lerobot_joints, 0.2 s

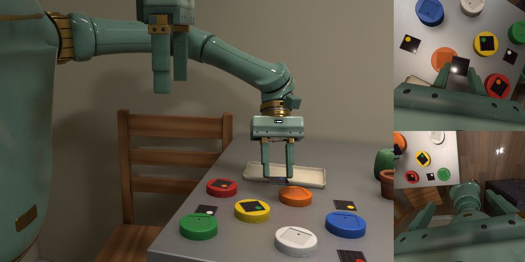R joints 129 14 -91 99 -98 111 -130, 412 -1 286, 0 0 -100, 0 -100 0, 110. L joints 104 48 -113 78 144 -66 129, 585 251 55, 6 -50 -86, -99 -13 1, 39. Torso joints 253. Camera 528 -531 357, -14 95 -27, 99 15 0
{"right_j1.pos": 129.5, "right_j2.pos": 13.5, "right_j3.pos": -91.1, "right_j4.pos": 99.5, "right_j5.pos": -98.1, "right_j6.pos": 110.9, "right_j7.pos": -130.1, "right_grip.pos": 100, "left_j1.pos": 104.0, "left_j2.pos": 48.3, "left_j3.pos": -112.7, "left_j4.pos": 77.7, "left_j5.pos": 144.4, "left_j6.pos": -65.5, "left_j7.pos": 129.2, "left_grip.pos": 35, "t1.pos": 252.8}

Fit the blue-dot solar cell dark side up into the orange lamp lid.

{"right_j1.pos": 129.6, "right_j2.pos": 13.6, "right_j3.pos": -91.0, "right_j4.pos": 99.5, "right_j5.pos": -98.1, "right_j6.pos": 111.0, "right_j7.pos": -130.2, "right_grip.pos": 100, "left_j1.pos": 103.5, "left_j2.pos": 47.2, "left_j3.pos": -113.6, "left_j4.pos": 73.8, "left_j5.pos": 143.9, "left_j6.pos": -61.9, "left_j7.pos": 131.3, "left_grip.pos": 26, "t1.pos": 252.4}
